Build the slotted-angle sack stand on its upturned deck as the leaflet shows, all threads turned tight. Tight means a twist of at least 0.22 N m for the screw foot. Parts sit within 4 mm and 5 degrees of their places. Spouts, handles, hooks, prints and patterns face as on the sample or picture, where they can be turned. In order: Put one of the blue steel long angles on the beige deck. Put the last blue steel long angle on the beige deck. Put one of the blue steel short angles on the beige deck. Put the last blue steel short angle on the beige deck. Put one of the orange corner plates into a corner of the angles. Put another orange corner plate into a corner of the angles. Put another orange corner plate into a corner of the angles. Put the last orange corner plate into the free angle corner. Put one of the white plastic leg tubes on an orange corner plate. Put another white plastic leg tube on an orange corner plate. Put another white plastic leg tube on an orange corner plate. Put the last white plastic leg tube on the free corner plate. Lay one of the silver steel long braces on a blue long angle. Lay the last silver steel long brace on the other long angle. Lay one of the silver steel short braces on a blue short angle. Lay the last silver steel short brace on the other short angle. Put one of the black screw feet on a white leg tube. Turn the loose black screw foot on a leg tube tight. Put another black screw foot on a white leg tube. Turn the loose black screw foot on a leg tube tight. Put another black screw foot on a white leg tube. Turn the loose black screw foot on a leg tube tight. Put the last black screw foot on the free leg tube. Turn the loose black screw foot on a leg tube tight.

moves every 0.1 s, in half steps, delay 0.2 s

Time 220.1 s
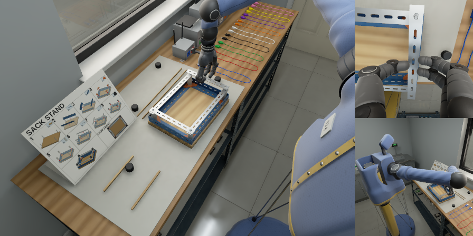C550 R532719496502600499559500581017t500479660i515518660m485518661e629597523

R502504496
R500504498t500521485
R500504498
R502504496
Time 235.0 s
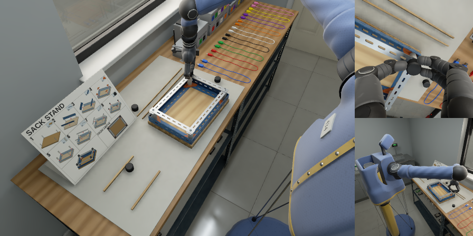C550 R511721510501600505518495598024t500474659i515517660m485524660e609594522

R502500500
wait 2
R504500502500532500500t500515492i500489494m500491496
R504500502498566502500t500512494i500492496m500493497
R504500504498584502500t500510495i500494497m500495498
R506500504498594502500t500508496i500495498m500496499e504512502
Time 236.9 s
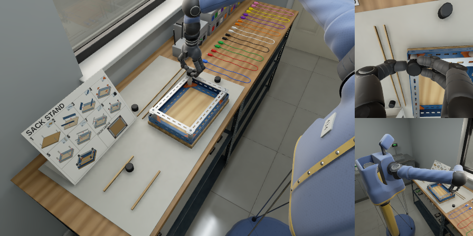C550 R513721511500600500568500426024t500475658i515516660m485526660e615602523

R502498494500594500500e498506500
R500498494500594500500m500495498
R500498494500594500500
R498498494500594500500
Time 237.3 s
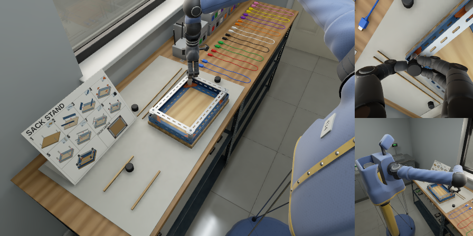C550 R514721510500600500503500400023t500475658i515516660m485526660e617604523

R498498496500594500500i500496498m500494498e496506500
R496498496500594500500m500493498
R496498498500594500500t500505498
R496498498500594500500e494504500
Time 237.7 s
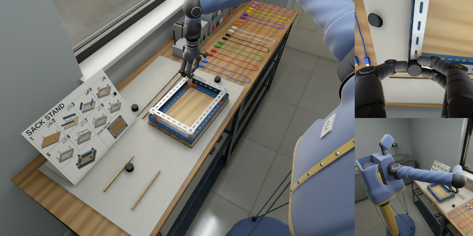C550 R514721509500600500438500422024t500476658i515517660m485527660e617605523

R496498500500594500500
R496498502500594500500
R496498502500594500500
R498498504500594500500e498508500
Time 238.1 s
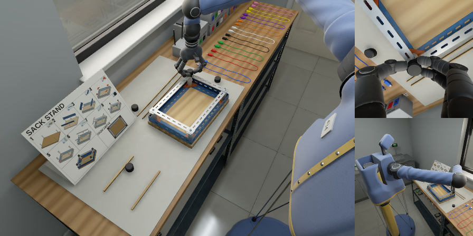C550 R513721508500600500402500481023t500476658i515516660m485526660e616606523

R498498504500594500500t500505498i500497499m500494498
R500498504500590500500t500502499i500499499m500498499
R500498504500584500500t500499500i500501500m500501500e500504502
R502498504500558500500t500498500i500502500m500502500
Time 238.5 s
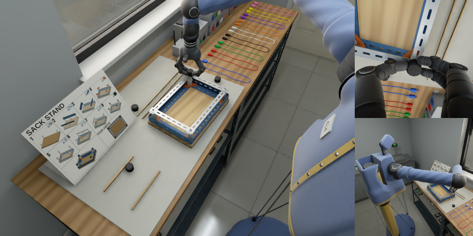C550 R512721508500600500413500550023t500475658i515516660m485526660e615608523

R504498502502524500500t500497500i500504500m500503500
Rt500497500i500505500m500504500
R502496498500500500500t500497500m500502500
R502496498i500503500m500499500
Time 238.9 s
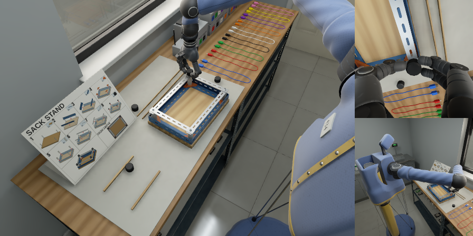C550 R511721509500600500442500581028t500472658i515518660m485528660e615609523

Rt500500499
R504496498500478500500t500501500i500506500
R508496502500444500500
R510496503500420500500
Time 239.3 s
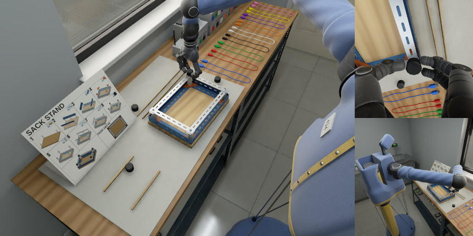C550 R512721509500600500442500581033t500470658i515522660m485529660e615609523

R506498500500410500500e502494500
R502498498500406500500
R500496498502404500500
R500496498502404500500e498494500
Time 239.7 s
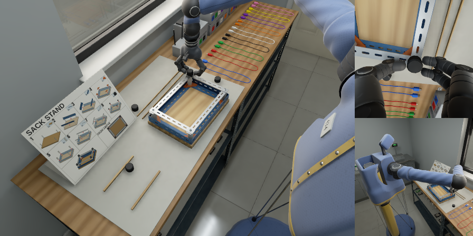C550 R513721510500600500412500548035t500471658i515527660m485528660e616608523

R500496498500404500500
R500496498500404500500
R500496498500404500500e498496500
R500496498500404500500
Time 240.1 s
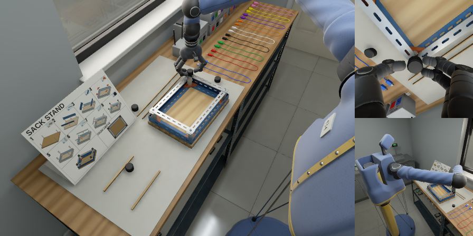C550 R513722510500600500403500477035t500471658i515528660m485528660e616606523

R500496498500404500500e496494500
R500496498502404500500
R500496498502404500500e496492500
R502498496500404500500
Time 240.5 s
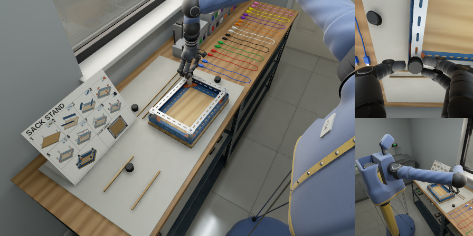C550 R513722510500600500451500413035t500471658i515528660m485528660e616605523

R500496498500404500500
R500496498502404500500e496492500
R500496496502404500500
R500496496500404500500
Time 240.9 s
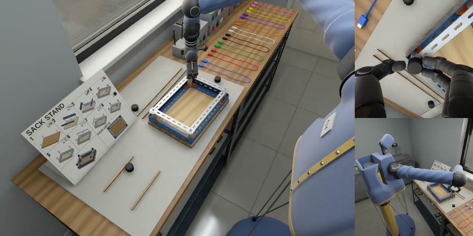C550 R512721510500600500522500402035t500471658i515528660m485528660e615604523

R500498496500404500500e490494497
R500496498502404500500
R500496496502404500500
R502496496500404500500e492492498
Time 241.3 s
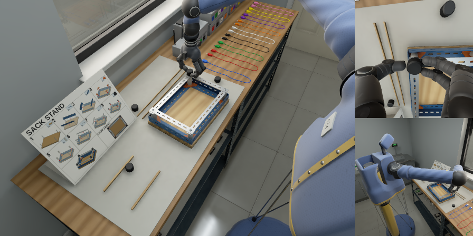C550 R512722510500600499576500435035t500471658i515528660m485528660e614601523

R502498496500404500500
R500494496500404500500
R500496496500404500500e494494500
R502496496502404500500
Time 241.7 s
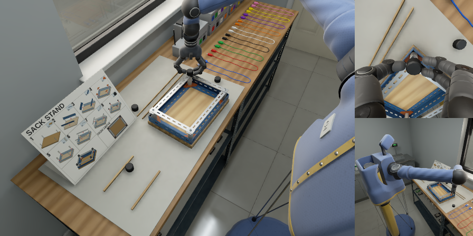C550 R512722510500600500600500502035t500471658i515528660m485528660e614599523

R502496496502404500500e492488498
R502498496500404500500
R502496496500406500500t500501500i500495500m500495500
R504496496500412500500
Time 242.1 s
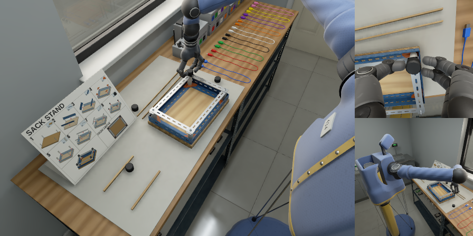C550 R512721510500600500573500568035t500471658i515528660m485528660e613597522

R504496496500422500500i500495500m500495500e492492498
R502496498500454500500i500495500m500495500
R500496498500494500500i500495500m500495500
R500498498500536500500i500501500m500495500
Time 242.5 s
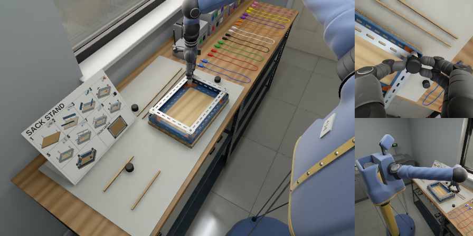C550 R513722510500600500506500600030t500471659i515523660m485523660e612595522

R500498496500566500500t500502500i500499500m500500499
R500496496500584500500t500505499i500498499m500498499
R500498498500592500500t500508497i500495498m500496498e500512502
R500498498502594500500t500508496i500494497m500494497
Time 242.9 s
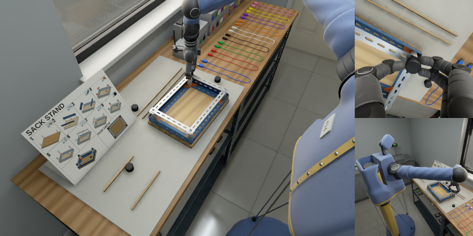C550 R512721510500600500526500597028t500471659i515522660m485521660e613596522

R500496498502594500500e502508502
R500496500500594502500t500508497i500493497m500492497
R500496500500594502500
R500496500500594500500e498510500
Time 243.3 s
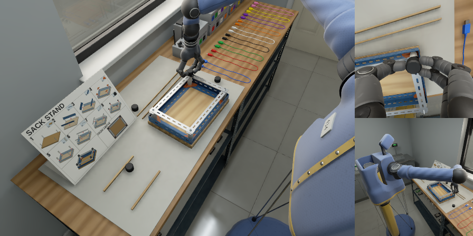C550 R512722510500600500577499564026t500473658i515521660m485521660e613598523

R498496500500592500500
R498496500500592500500
R500498502500594502500e502508500
R500498502500594502500
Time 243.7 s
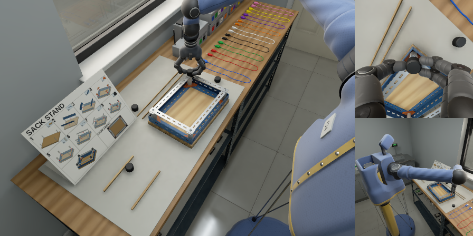C550 R512721510500600500599500490026t500473659i515521660m485521660e613600523

R500496502500594502500
R500496502500594502500
R502498502500594500500e504508502
R502498502500594500500
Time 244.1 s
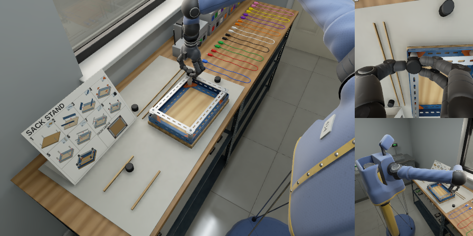C550 R512722510500600500569500427026t500473659i515521660m485522661e614602523

R502498502500594500500
R502498502502594500500e506508502
R504498502502594500500
R504498502500594500500
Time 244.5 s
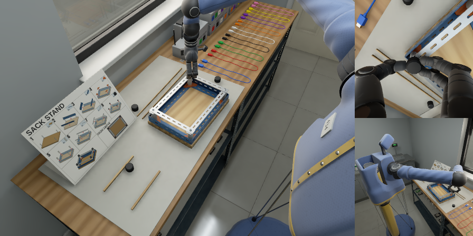C550 R512722510500600499504499400026t500474659i515522660m485522661e615604523

R504498502500594500500e502508500
R504498502502592500500
R504498502502594500500
R504498502500594500500e500506500
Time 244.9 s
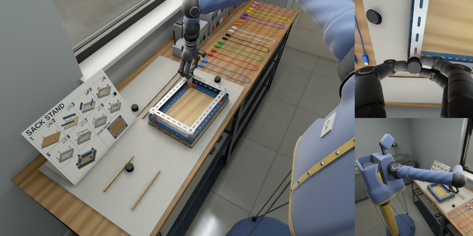C550 R512722510500600500438499421026t500474659i515522660m485522661e616605523

R504498500500594500500
R504498500500594500500
R504496500500594500500
R504498500500594498500e498504502
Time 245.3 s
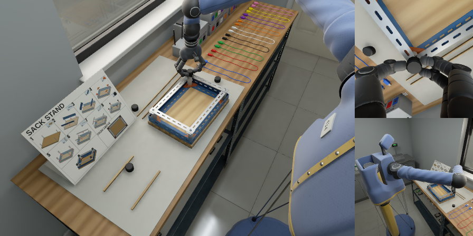C550 R512722510499600500402499481026t500474659i515522660m485522661e616607523

R504498500500592498500
R504498500500592500500t500504498i500495498m500494497
R504498498500590500500t500501500i500499500m500499500
R504496498500572500500t500499500i500502500m500502500e500504502
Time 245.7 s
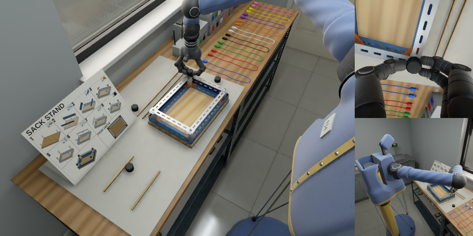C550 R512722510500600500413500549026t500474659i515522660m485522661e616608523

R504498498500538500500t500498500i500503500m500503500
Rt500497500i500504500m500504500
Rt500497500i500504500m500504500
hold
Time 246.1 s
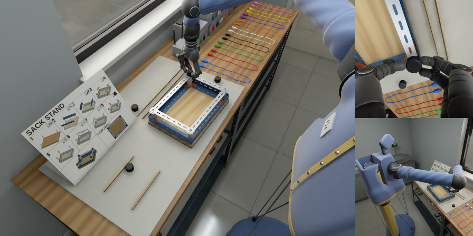C550 R512722510500600501448499585030t500472659i515524661m485523661e616609523

R500496498500488500500t500500499i500502500m500503500
R502496498500456500500t500501500m500501500
R502496498500428500500t500502500
R502496498500412500500
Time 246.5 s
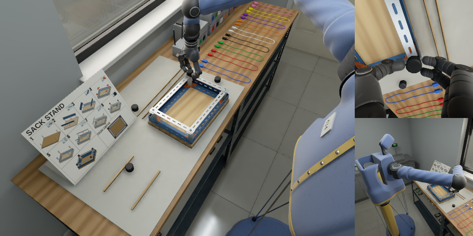C550 R513722510500600500445500584036t500469659i515527661m485527661e616609523

R502496498500406500500
R502496498500406500500e496486498
R500496498502406500500
R498494498502406500500
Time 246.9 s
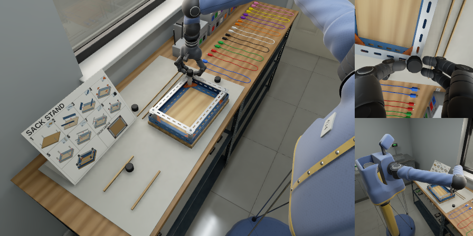C550 R513722510500600500407500536035t500471659i515528661m485528661e617609524

R502496498500406498500
R502498498500406500500e498490500
R500498498500404500500
R500496498502404500500
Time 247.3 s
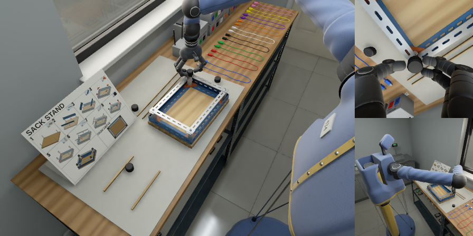C550 R513722510500600500406500466035t500471659i515528661m485528661e616607523

R500496498500406500500
R500496498500406500500e498494500
R500496498500406500500i500500499
R500496496502404500500
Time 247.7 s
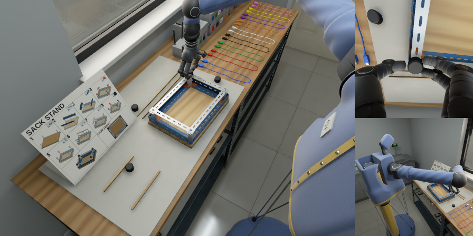C550 R513722510500600500445500416035t500471659i515528661m485528661e616605523

R500496496502406500500e496494500
R500496498500406500500
R500496498500406500500
R500498496502406500500e496492500
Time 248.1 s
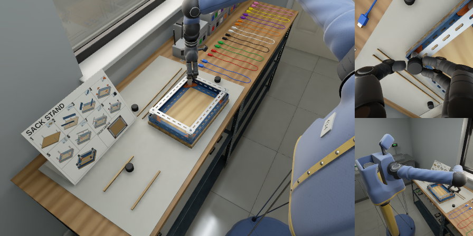C550 R512722510500600500514500401034t500471659i515528660m485528661e615603523

R500496496502406500500
R500496496500404500500
R502498496500404500500e492496498
R500496496500406500500
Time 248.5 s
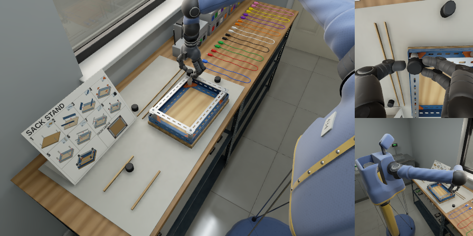C550 R512722510500600500576500435034t500471659i515528660m485528661e614601523

R500494496500406500500
R500494496502406500500e492488498
R502496496502406500500
R502496496500404500500
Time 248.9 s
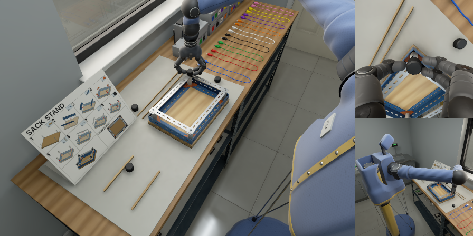C550 R512722510500600500599500510034t500471659i515528660m485528661e614600523

R502498496500404500500
R502498496500406500500e496492500
R502496496500406500500
R502496498502408500500i500495500m500494499
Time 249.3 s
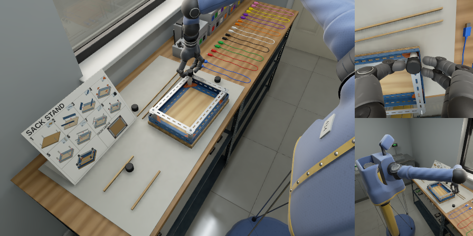C550 R512722510500600500567500574035t500471659i515528660m485528661e613598523

R502498498502412500500e494490498
R502496498500432500500m500494500
R502494496500468500500i500495500m500495500
R502496496500512500500i500495500m500495500
